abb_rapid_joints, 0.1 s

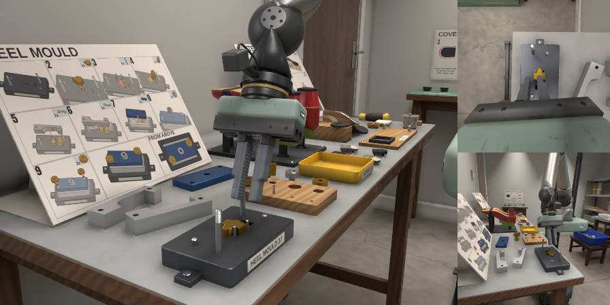R joints 56 31 16 117 32 20 102, 464 -298 878, 42 4 -91, 10 -100 0, 14. Torso joints 498. Camera 919 -36 1060, -82 -52 -24, -54 84 -1
MoveAbsJ [56.2,30.5,16.0,116.8,32.0,19.7,102.1], vmax, fine, tool0;
g_MoveTo 13.5;
Set_torso [497.7];

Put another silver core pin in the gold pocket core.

MoveAbsJ [59.5,25.8,15.9,119.4,32.6,23.0,100.1], vmax, fine, tool0;
